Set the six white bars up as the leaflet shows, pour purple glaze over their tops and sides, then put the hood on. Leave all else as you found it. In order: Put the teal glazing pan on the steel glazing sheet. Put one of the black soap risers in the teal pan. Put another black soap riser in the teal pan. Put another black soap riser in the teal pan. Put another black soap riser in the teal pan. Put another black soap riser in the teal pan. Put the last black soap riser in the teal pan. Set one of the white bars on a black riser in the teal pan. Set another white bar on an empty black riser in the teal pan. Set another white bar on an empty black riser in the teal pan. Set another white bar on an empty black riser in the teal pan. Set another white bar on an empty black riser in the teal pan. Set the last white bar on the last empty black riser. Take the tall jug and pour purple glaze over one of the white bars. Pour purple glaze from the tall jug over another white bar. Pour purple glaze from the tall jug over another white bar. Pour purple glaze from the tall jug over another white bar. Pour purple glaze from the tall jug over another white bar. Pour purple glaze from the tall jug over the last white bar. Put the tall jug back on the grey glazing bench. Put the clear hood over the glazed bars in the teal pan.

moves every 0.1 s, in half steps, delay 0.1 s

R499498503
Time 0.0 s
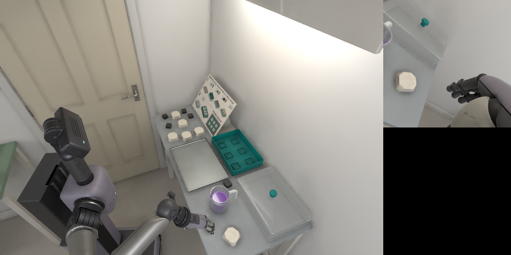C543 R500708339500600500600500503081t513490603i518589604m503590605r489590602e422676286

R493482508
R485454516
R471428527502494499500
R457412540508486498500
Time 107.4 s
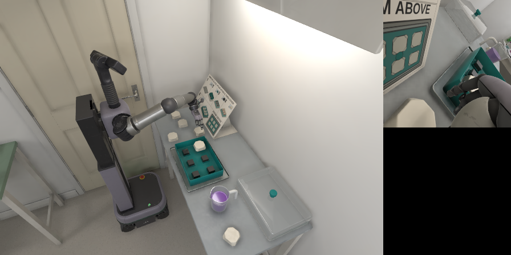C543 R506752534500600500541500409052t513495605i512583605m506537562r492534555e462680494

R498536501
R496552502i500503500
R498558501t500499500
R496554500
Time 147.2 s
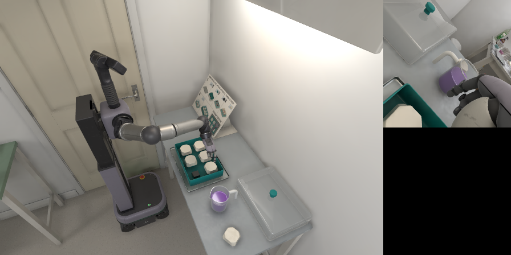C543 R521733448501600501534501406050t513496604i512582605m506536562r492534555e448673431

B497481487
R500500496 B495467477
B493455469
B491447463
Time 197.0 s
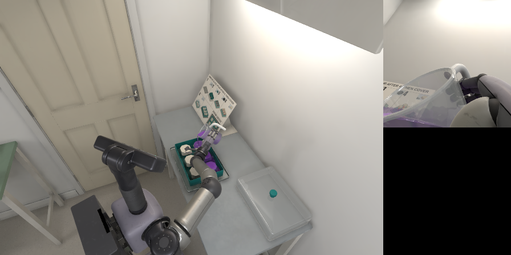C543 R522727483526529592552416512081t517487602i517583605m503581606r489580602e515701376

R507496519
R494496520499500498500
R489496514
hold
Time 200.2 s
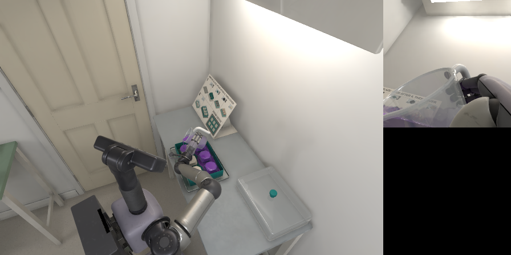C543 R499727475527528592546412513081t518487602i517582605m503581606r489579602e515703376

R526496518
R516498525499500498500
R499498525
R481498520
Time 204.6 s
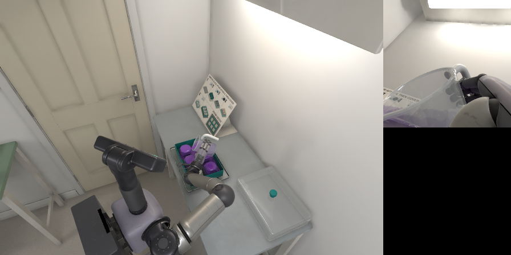C543 R510726460530527591537409515081t518487602i517582605m503581606r489579602e525696365

R473496484500500496500
R486496476
R500496476
R506498484
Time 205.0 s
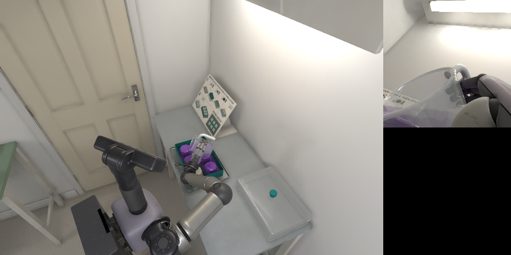C543 R506726459530527591536408515081t518487602i517582605m503581606r489579602e524696366

hold
hold
hold
hold
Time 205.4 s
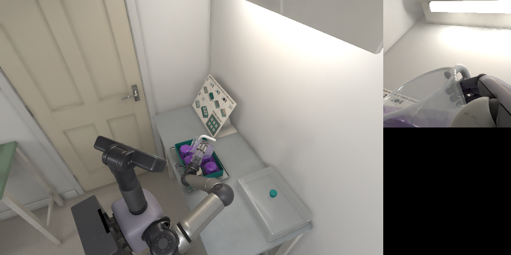C543 R507726457530527591536408515081t518487602i517582605m503581606r489579602e525695365

hold
hold
hold
hold
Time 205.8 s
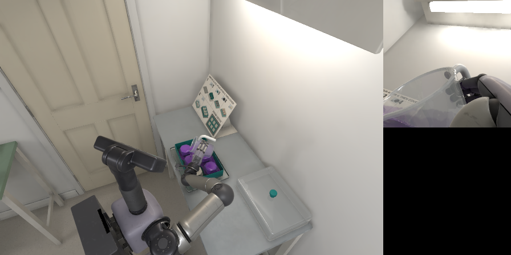C543 R507726457530527591536408515081t518487602i517582605m503581606r489579602e525695365

hold
R509496463498500496500
R519496429499502494500e533486453
R529494402498502492500
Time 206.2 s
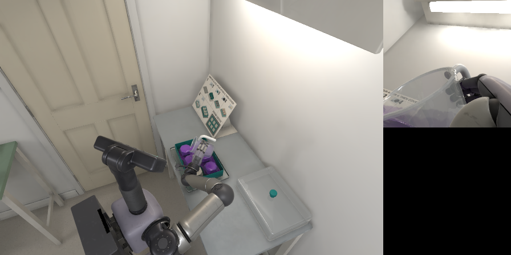C543 R507726456530527591535408516081t518487602i517582605m503581606r489579602e526695364

R527496399498500492500
R511496420498500492500
R491498444498500492500
R481498460
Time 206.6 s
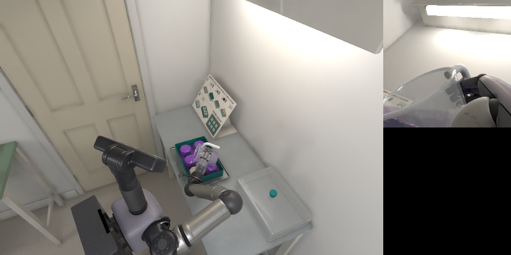C543 R512726441532527591531406516081t518487602i517582605m503581606r489579602e532691354

R485498463499500494500
R496498464
R509498467
R521498474499500498500
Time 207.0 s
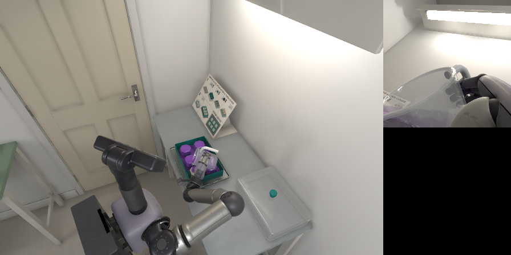C543 R510726435533526591529406517081t518487602i517582605m503581606r489579602e533690352

R528498484498500496500
R531498496
R530498508500500496500
R524496522
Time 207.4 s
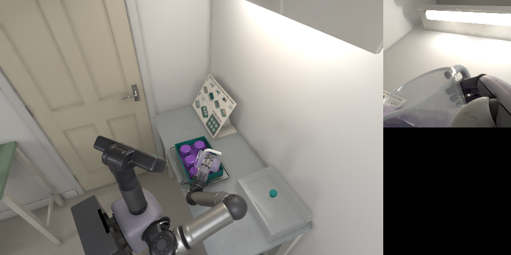C543 R514726431533526591527405518081t518487602i517582605m503581606r489579602e534688348

R516496530
R501498535498500496500
R490498536
R477498531498500496500
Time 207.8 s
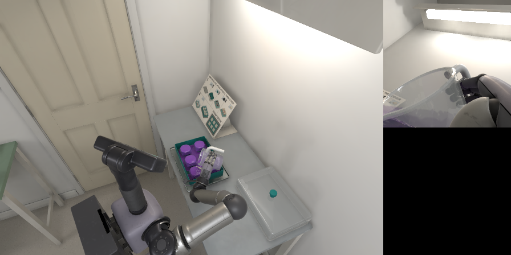C543 R517726435534526591525405517081t518487602i517582605m503581606r489579602e534688349

R468498522
R468498502500500496500
R473498484
R486496476500500496500
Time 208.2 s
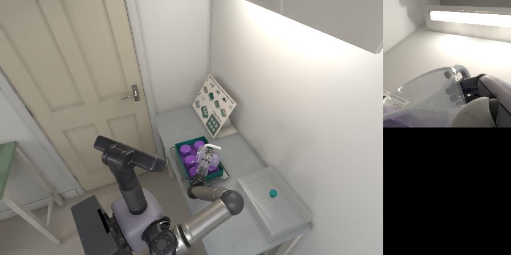C543 R514726439534526590524405518081t518487602i517582605m503581606r489579602e532689353

R498496477
R504498485
hold
hold
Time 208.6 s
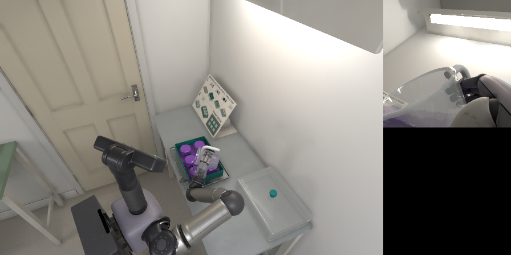C543 R512725436535525590522404518081t518487602i517582605m503581606r489579602e532688352

hold
hold
hold
hold
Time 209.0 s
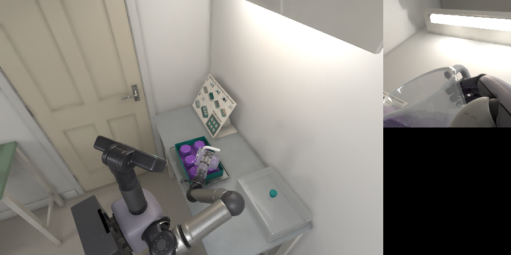C543 R513726435535525590522404518081t518487602i517582605m503581606r489579602e532688352

hold
R497498499
hold
hold
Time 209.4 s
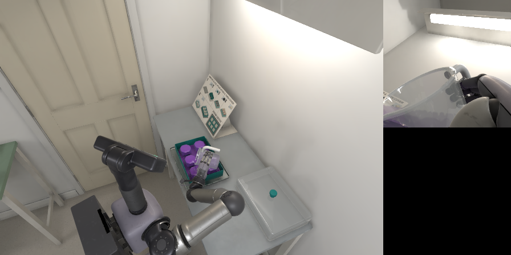C543 R513725435535525590522404518081t518487602i517582605m503581606r489579602e532688352

hold
hold
hold
hold
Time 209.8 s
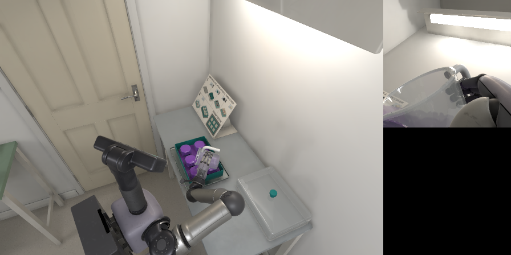C543 R513726435535525590522404518081t518487602i517582605m503581606r489579602e532688352

hold
hold
R502500499503500516500
R506502499506500531500
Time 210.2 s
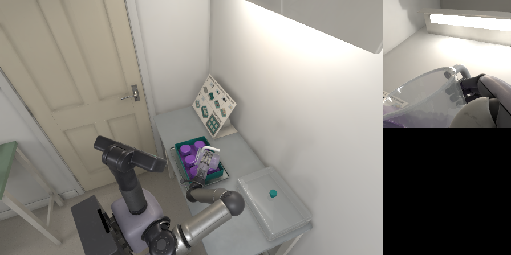C543 R513725435535525590522404518081t518487602i517582605m503581606r489579602e532688352

R510504498509500542500
R510504498510500549500
R510506498511500550500
R510506498511500550500e517534474
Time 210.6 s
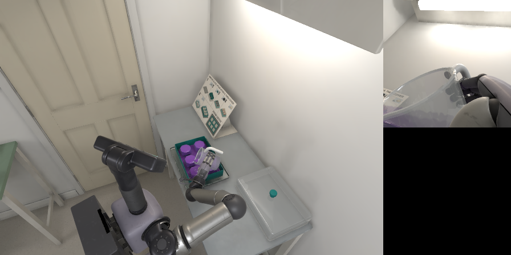C543 R514726435530528591538409515081t518487602i517582605m503581606r490579602e534691350

R512506497510500549500
R512506497510500549500
R510504498512500548500
R510506498512500549500
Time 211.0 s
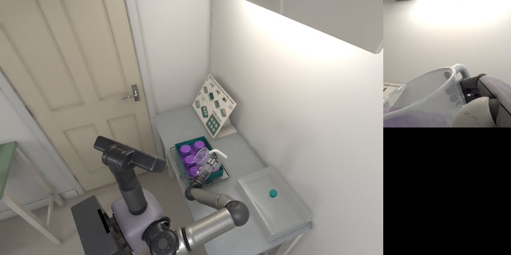C543 R516728435521530593565425510081t518487602i517582605m503581606r489579602e537696346

R510506498511500550500
R511506490510498549500
R518502463505490542500
R525500431502482537500
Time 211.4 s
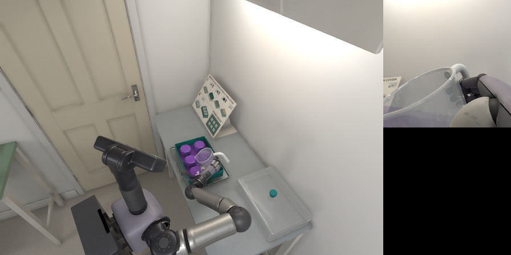C543 R518729434512529595584446506081t518487602i517583605m503581606r489579602e539700342

R531500403499476531500
R534500391499472531500e504490317
R535508386499470531500
R533516387499468531500
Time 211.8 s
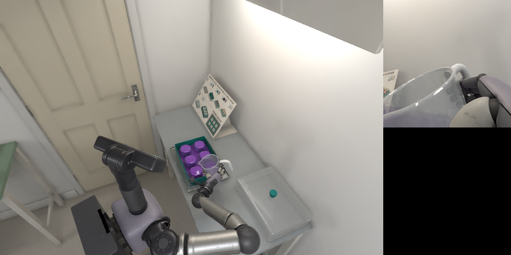C543 R522730421495530595592464516081t518487602i517583605m503581606r489579602e542698320

R530530391499468529500
R529546398499468529500
R527566412499468529500
R524584429497470530500
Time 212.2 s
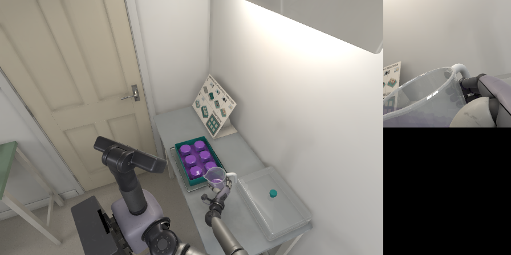C543 R527733403473527592592480533081t518487602i517583605m503581606r489579602e534701289

R516592450495474527500
R510586471495478522500
R505560487496486515500
R500530496497492508500
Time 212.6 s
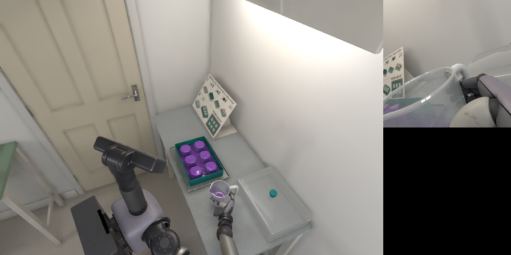C543 R530747393455522586588495547081t518487602i517583605m503581606r489579602e528707279

hold
hold
R498498501
hold
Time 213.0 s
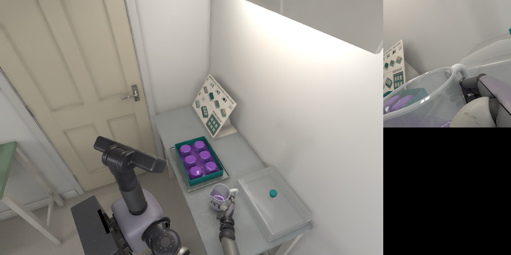C543 R530751393451521585586498550081t518487602i517583605m503581606r489579602e529708279

hold
hold
hold
hold
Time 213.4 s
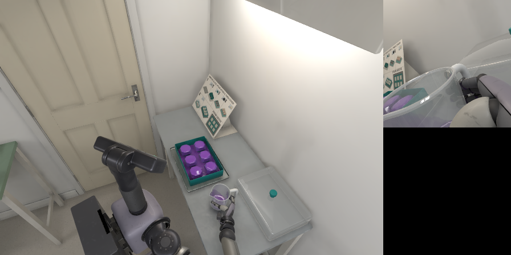C543 R530751392451521585586498550081t518487602i517583605m503581606r489579602e529708279

R499502503
R499508503
R499512503
R499514503501498502500
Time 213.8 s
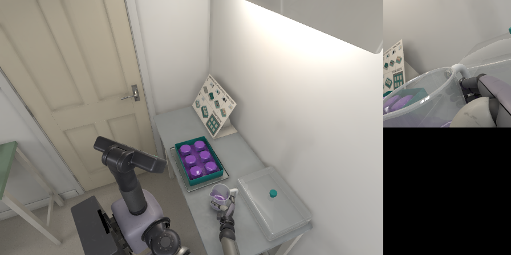C543 R530751393451521585586498550081t518487602i517583605m503581606r489579602e529708280

R499514503
R499514503
R496512502
R498512501
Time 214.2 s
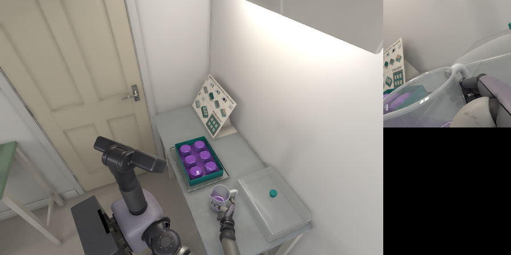C543 R530754393450520584586499551081t518487602i517583605m503581606r489579602e530709281

R498510501
R498498501
hold
hold
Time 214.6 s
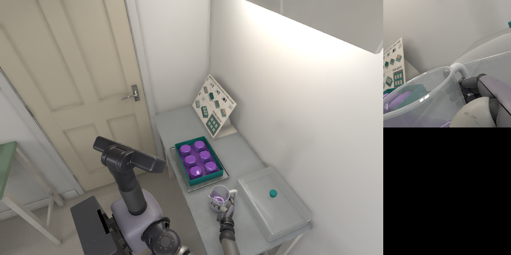C543 R530755393450520584586498551081t519487602i518582605m504581606r490579602e530709282

hold
hold
hold
hold
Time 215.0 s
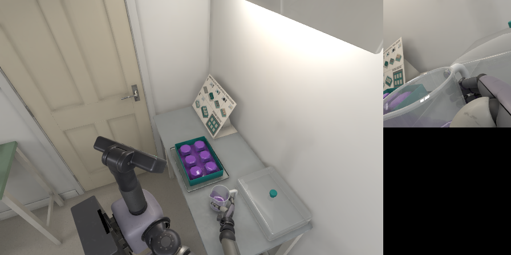C543 R530754393450520584586499551081t518487602i517582605m503581606r490579602e530709281

hold
hold
hold
hold
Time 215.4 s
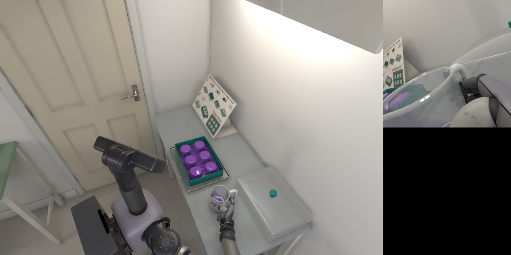C543 R530754393450520584586499551081t518487602i517582605m503581606r490579602e530709281

hold
Rt498530504i500480501m500485499r500496500
R498498501t500505501i500497500m500497500r500499500
R498496501t500499500i500501500m500501500r500501500
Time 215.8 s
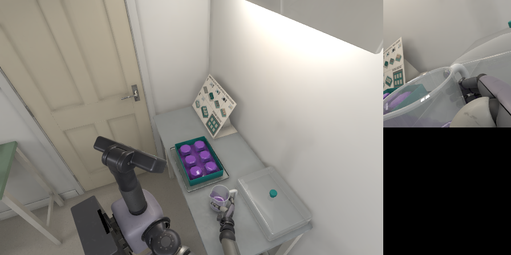C543 R530754393450520584586499551081t518487602i517582604m503581606r490579602e530709281

Rt500498499i500502500m500502500r500503500
R498494501t500497499i500503500m500503500r500504500
Rt500497499i500505500m500507500r500509500
R499494503t497492495i501514494m500515495r500516495
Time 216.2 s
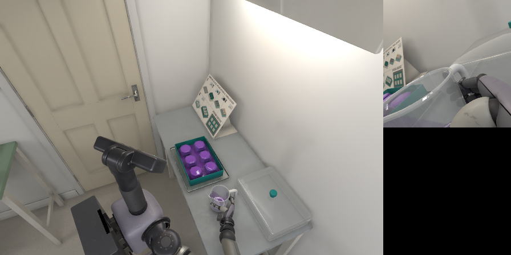C543 R530754393450520584586499551081t518484601i516586604m503584606r489582602e530709281

R501496497t496488491i501515492m500515493r500515494
R513494476t498489490i501511493m500512493
R530492451t496493493i501508495r500507496
R543482427t499499498i501505496
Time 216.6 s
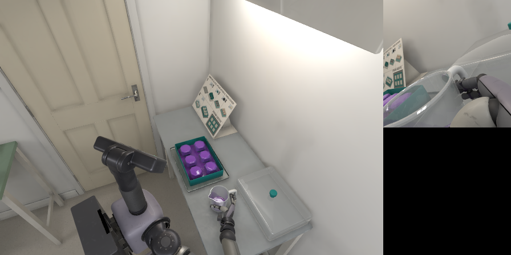C543 R531753392450520584586499551081t515472593i517599600m503599600r489599597e529709280

R550472414t496504503i500504496
R545452428496502500500t499506505i500503497
R536428459490506498500i500503497
R526428485488508494500t501503502i500503497
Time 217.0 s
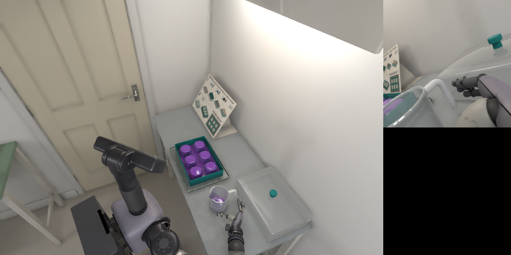C543 R539749379450521584586499551081t512474594i517601599m503602598r489603595e520707269

R520446500490510494500i500503497
R515468504491510495500
R512482506494508496500
R510486506494508496500i501503497
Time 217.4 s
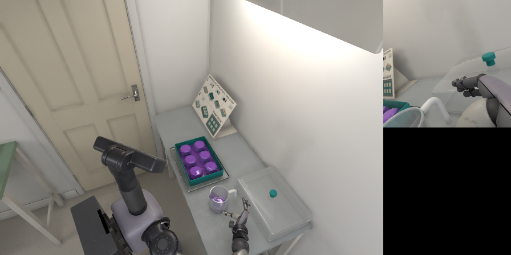C543 R542740377455527585588499547081t512477596i517601599m503602598r489603595e514707264

R508488507493506494500i501503497
R508488507491506495500i501503497e505488502
R508488507491506495500i500503497e505480502
R508488507492506497500i500503497e504482503
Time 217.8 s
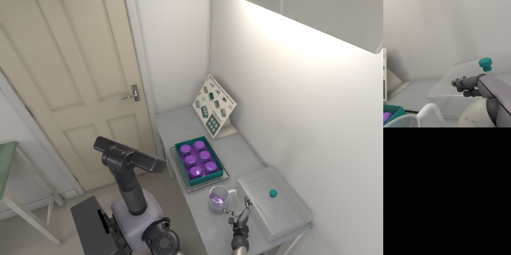C543 R544738378459531586590499544081t512477596i518601599m503602598r489603595e514706264

R506486508492506497500i500503497
R508486507491506495500i500503497
R511488508489506496500i500503497
R514486511487508495500
